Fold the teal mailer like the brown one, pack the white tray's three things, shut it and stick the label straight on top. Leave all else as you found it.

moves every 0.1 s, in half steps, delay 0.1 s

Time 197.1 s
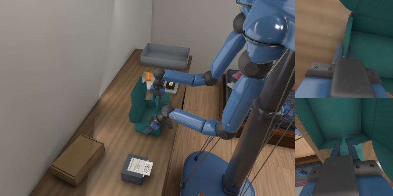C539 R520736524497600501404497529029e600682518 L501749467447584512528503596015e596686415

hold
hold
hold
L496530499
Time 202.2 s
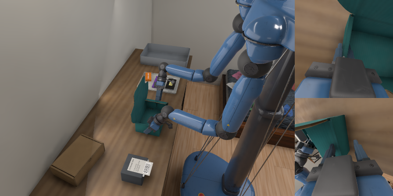C539 R521736526484583446523556580058e603683527 L501749467448584515528500596014e596686414

R485498450529500492500
R491508473534500491500
R494514492534500489500
R496518499536500489500
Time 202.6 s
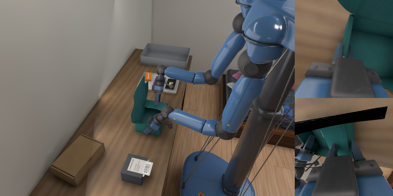C539 R519736519489593465526537589046e603683523 L501749467448584515528500596014e596686414

R496520501538500490500
R498522499538500490500
R498526501532500490500
R499530504522500494500
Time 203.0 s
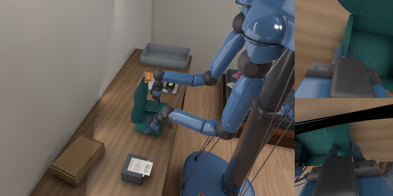C539 R519740519497600492528509596046e601682519 L501749467448584515528500596014e596686414

R500532506514500496500
R501538504
R498536506502500507494
R497526510506500522500
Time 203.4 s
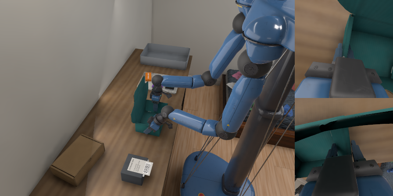C539 R519747520499600500528500596046e598682517 L501749467448584515528500596014e596686414

R494514515512500539480
R494500515516500546500
R492490514519500551471
R490488520523498552500
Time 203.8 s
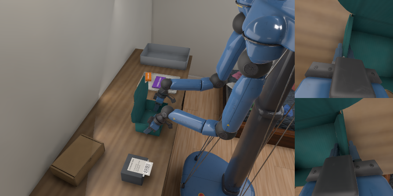C539 R518749522470595509528499596029e612685517 L501749468448584515528500596014e596686414

R493488517520498541490
R495488509511500522491
hold
R497506503504500501500
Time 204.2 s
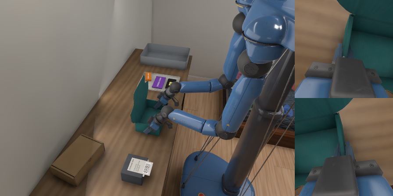C539 R518747524449584517528497596014e626687516 L501749468448584516528499596014e596686414

R498514501
R498514501
R498514501502502501506
R499516502
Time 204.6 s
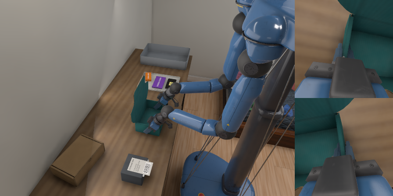C539 R517748525448584518528497596014e626686516 L501749468448584515528500596014e596686415

R500520500
R499526502
R499530502
R499532502
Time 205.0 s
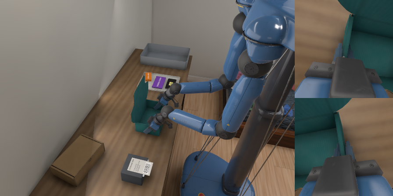C539 R517749525448584518528497596015e626686516 L501749468448584515528500596014e596686415

R498534501
hold
R498532501504500501500
hold
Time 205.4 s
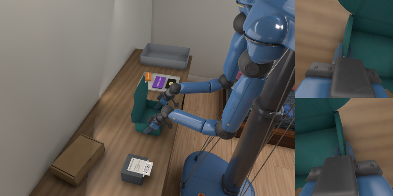C539 R518749524449584517528497596014e625686516 L501749468448584515528500596014e595686415

R498524501501500502500 L499510498
R496508499496500505500 L499506498
R495500496496500505500 L499502498
R495498496
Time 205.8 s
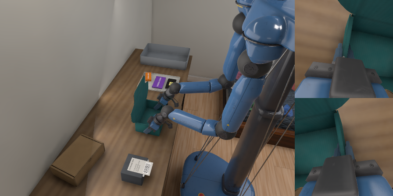C539 R518749524449585515528499596014e626687516 L501749468448584515528500596014e596687414

hold
L499504498499500502500
hold
R498502499499500502490 L498504499500500500493
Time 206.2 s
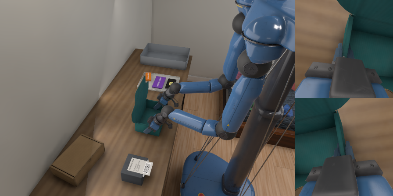C539 R517749524448584515528500596014e626687516 L501749467448584515528500596014e596687414

L498504499500500500493
L500504500500500500493
hold
hold
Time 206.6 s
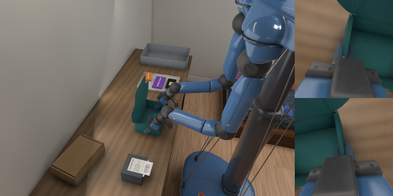C539 R517749524448584515528500596013e626687516 L501749467448584515528500596014e596686414

hold
R500496500 L500498500
R500482500 L500486500
R500472500 L500472500
R500468500 L500468500
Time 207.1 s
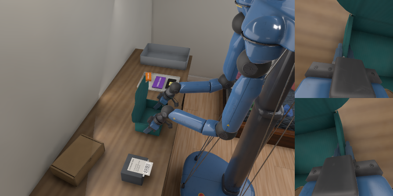C539 R517747524448584515528500596013e627687516 L501748468448584515528500596013e597687414

R500474500 L500474500
R500486500
L500498500
hold
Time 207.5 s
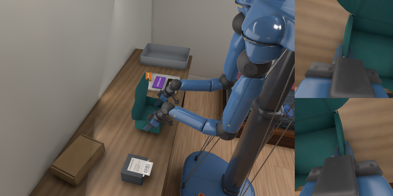C539 R517742524448584515528500596013e627687516 L501742468448584515528500596013e597686414

hold
hold
hold
L503498497
L505498495
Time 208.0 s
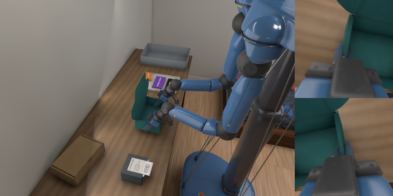C539 R517742524448584515528500596013e627687516 L501742468448584515528500596013e597686414

R500500500501500502500
hold
hold
hold
B500494502
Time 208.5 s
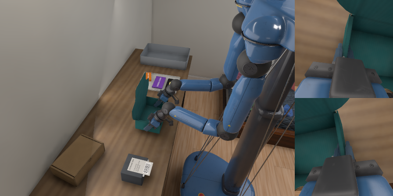C539 R517742524448584515527500596013e628687516 L501742467447584515527500596013e598686413

B501483505
B502470508
B503459511
B504452513
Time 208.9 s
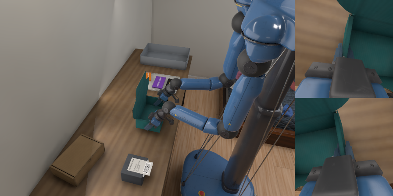C539 R518742527447584514526500597013e628687523 L502742471447584515526499597013e600686419

B505448514
R499500504 B504448514
B504452513
B503459512
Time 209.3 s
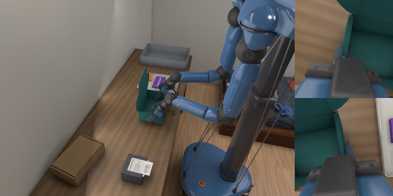C539 R519742547447584511522501598013e630686545 L506742489447584512522500598013e605686440

B503468509
B502479506
B501491502
hold
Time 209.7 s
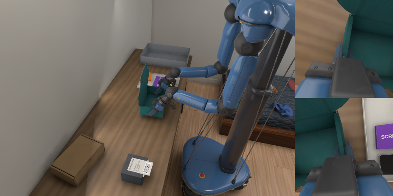C539 R519742559446584510519501598013e630687560 L508742501446584510519500598013e609686455

hold
hold
hold
hold
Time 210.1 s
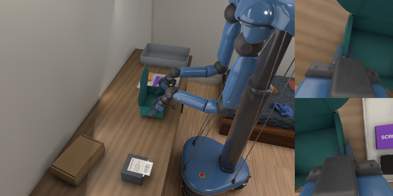C539 R519742557446584510519500598013e630687560 L508742500446584511519500598013e609686455

R472506503499494502500 L485504500498494499500 B500500500
R446510500499490502500 L469510491498488499500
R435518494502488501500 L462518487501488498500
R441524494502490501500 L466526488501488498500
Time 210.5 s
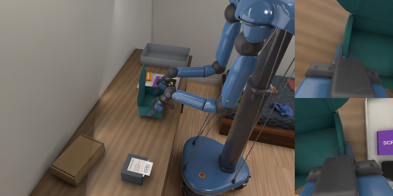C539 R513743558446584507515501599013e624686560 L505743500446584507515501599013e606686456

R465526499 L481526495
R491524502500500500513 L496522499500498500513
R503512503 L504512499
hold
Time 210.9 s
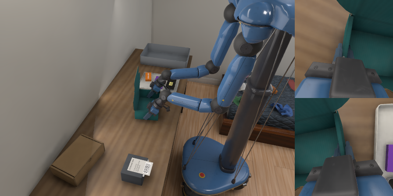C539 R505749557446584504509500600013e615685559 L499749498446584505509500600014e601686458

R502506501
hold
hold
R502506501 L502504501
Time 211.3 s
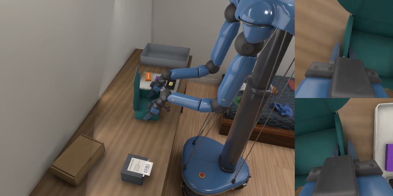C539 R505749557446584505510500600026e615685559 L500749498446584505509500600026e601686459

hold
hold
R504462499499500487500 L500462500497500487500
R506420502497498472505 L500420500497498474500
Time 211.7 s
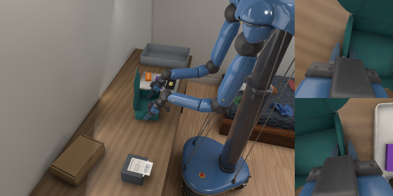C539 R505749557446584505510500600026e615685559 L500749498446584505509500600026e601686459

R504400507498494464500 L498400499502498469500
R509408519499486460533 L502404492507502467503
R517436550504466457500 L505414474529508471500
R526470584507444458540 L506424456551512473500
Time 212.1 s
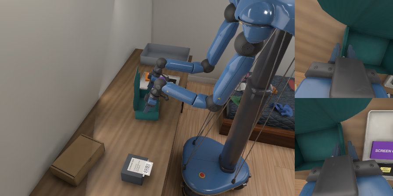C539 R506730559468595502504500600026e604683560 L500730497466594506508497600026e593685462

R536496593509426469535 L507430452564506470500
R541510590507418481531 L506432458568494463500
R544518587505416489500 L502440469563484453500
R545522585507414491512 L499444481558476448500
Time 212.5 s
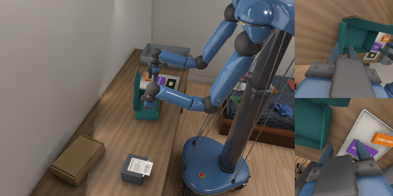C539 R513728578491600498453498588079e596680566 L501715488488587548504452588029e586683455

R545522585506412493500 L498446485557472445500
R543524585506418493503 L496446484557472445500
R542538580505440495500 L494446484555472445500
R536548570503464497500 L489446487553474444500
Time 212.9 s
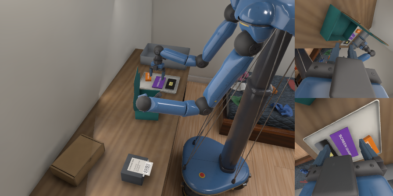C539 R523733598498600498409499542094e599681571 L501702484506558581463426556029e575680448

R524534542502484499500 L477450500544474440500
R506510514 L465458515530474431500
L449468534515478425500
L441476548503484422500
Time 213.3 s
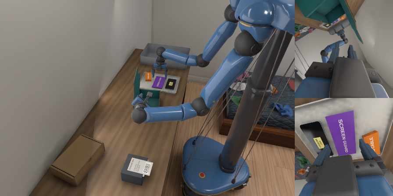C539 R528740607500600500404500526094e601681573 L496692484507526596421442521029e570677445

L437480553497486420500
L442482550496488426500
R502500501 L466488532496492455500
L491496510498496485500
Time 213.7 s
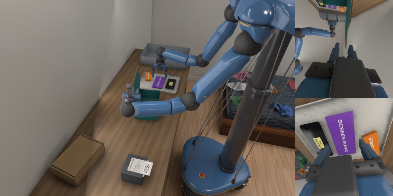C539 R528740607500600500404500527094e601681573 L482687495510520597401497511029e556668447

hold
hold
hold
R496526499
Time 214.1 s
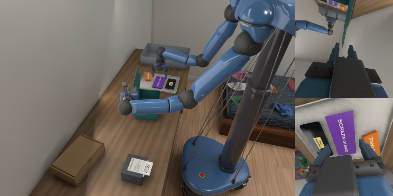C539 R528740607500600500404500527094e601681573 L481686496510521597401504509029e555668448

R494550498
R496546499
R498534499500500500500
R500524500
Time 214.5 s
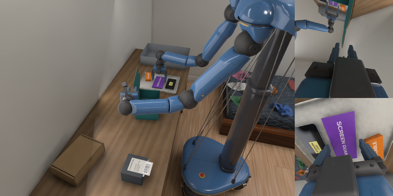C539 R528748607500600500404500527094e600680574 L481686496510521597400504509029e555668448

R502516501
R502508501
R500502500
hold
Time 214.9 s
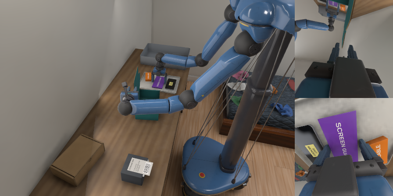C539 R528752607500600500404500527094e599680574 L481686496510521597400503509029e555668448

R500500500500500500497
hold
hold
hold
R500498500500500500497
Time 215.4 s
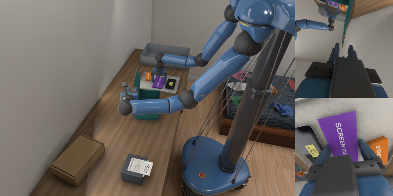C539 R528752607500600500404500527091e599680574 L481686496510521597400503509029e555668448

hold
R500500500500500500497
hold
R500500500500500500497
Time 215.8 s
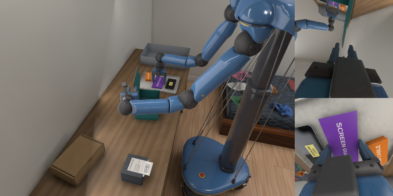C539 R528752607500600500404500527084e599680574 L481686496510521597400503509029e555668448

hold
R500496500500500500497
R500484500500500500497
R502470501500500500497
R500448500500500500497
R500434500500500500497
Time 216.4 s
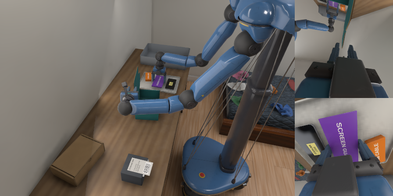C539 R528748607500600500404500527084e600680574 L481686496510521597400503509029e555668448

R500454500
R502486499500500500497
hold
R500500500
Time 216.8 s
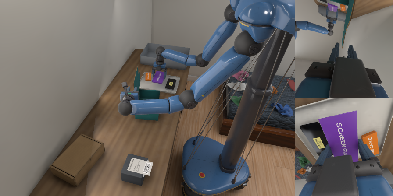C539 R528739607500600500404500527084e600681573 L481686496510521597400503509029e555668448

hold
hold
R488478461501496504500
R478458421502490509500
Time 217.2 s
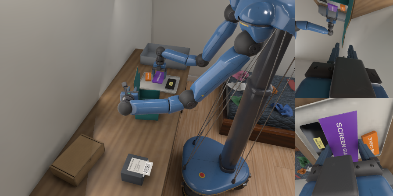C539 R527739606500600500404500526084e600681573 L481686496510521597400503509029e555668448

R476452406503488511500
R476454408501490511500
R474464406500492508500
R473474403500492508500
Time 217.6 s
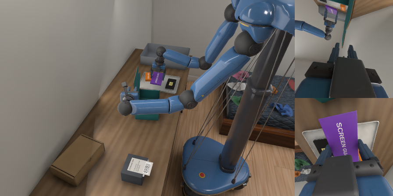C539 R522728586492600501402491518084e603682567 L481686496510521597400503509029e555668448

R473486403500494506500
R474496401501496504500
R472500399499496502500
R472500399499496502500
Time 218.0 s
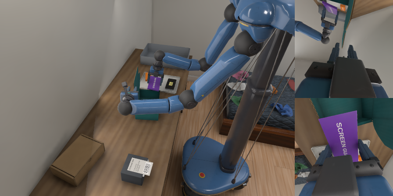C539 R516726564488599502402487514084e602682561 L481686496510521597401503509029e555668448

R472502399499494502500
R472502399499494502500
R474500399499496504500
R475506404499496502500
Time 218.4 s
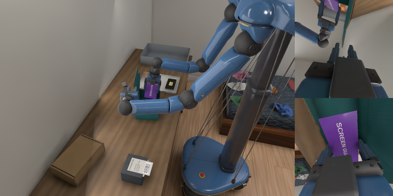C539 R509727541486599502402486510084e596680555 L481686496510521597400503509029e555668448

R483542429498498491500
R491578456497500482500
R497596481497500481500
R499596496499500483500
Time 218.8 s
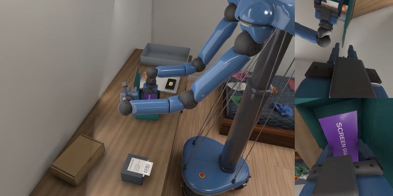C539 R506739527494600501401494509084e587675548 L481686496510521597400503509029e555668448

R501570504498500491500
R503538505499500498510
R502514501
R502502501
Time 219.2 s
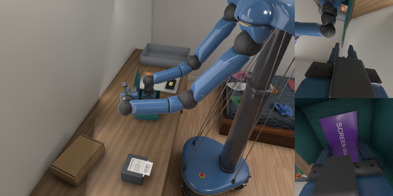C539 R506752527501600500400501509084e580671547 L481687496510521597400503509029e555668448

R502500501
hold
hold
hold
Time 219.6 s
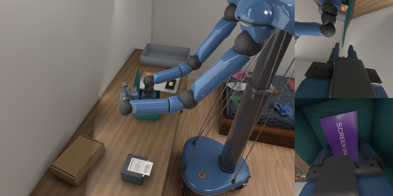C539 R506752527501600500400501509094e579670547 L481686496510521597400503509029e555668448

hold
R500458508500500508500
R501416517500500515500
R508402525501500517500
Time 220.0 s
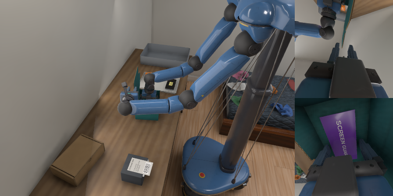C539 R506746528497600500400497509094e582672547 L481687496510521597401504509029e555668448

R514404533501500517497
R529426554501502511500
R544456574501504504500
R555480586501504502500
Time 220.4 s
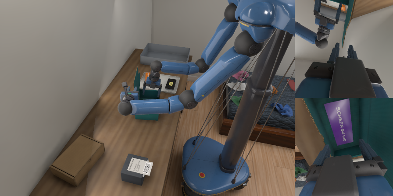C539 R511728538486599501401486510091e595679552 L481686496510521597401503509029e555668448

R560494589500504500497
R562502590501504496500
R562504590501506496496
R560508591500508494500
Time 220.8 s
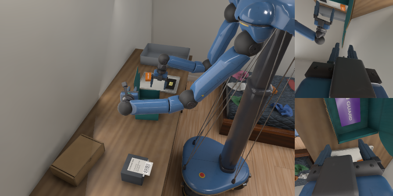C539 R524727557487599501402487513084e608684559 L481686496510521597401503509029e555668448

R558512591500508492500
R556516590498508491500
R556518590499510489500
R556520590499510487500
